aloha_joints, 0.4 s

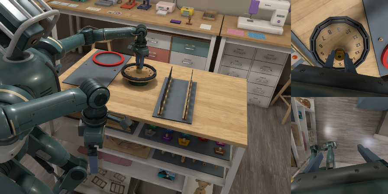R joints -7 119 25 116 -56 91 -145, 343 -337 254, 0 0 -100, 0 -100 0, 110. L joints 80 66 -70 68 -98 98 -147, 490 525 105, 1 0 -100, -54 84 -1, 29. Torso joints 314. Base. Camera 424 -905 835, 7 83 -55, 100 -3 7
[1.395, 1.157, -1.215, 1.179, -1.708, 1.714, -2.568, 0.26, -0.120, 2.085, 0.440, 2.028, -0.985, 1.588, -2.532, 1.00, 0.314, 0.000, 0.000, 0.000]

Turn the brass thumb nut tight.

[1.395, 1.157, -1.215, 1.178, -1.708, 1.714, -2.611, 0.35, -0.120, 2.085, 0.440, 2.028, -0.985, 1.588, -2.532, 1.00, 0.314, 0.000, 0.000, 0.000]
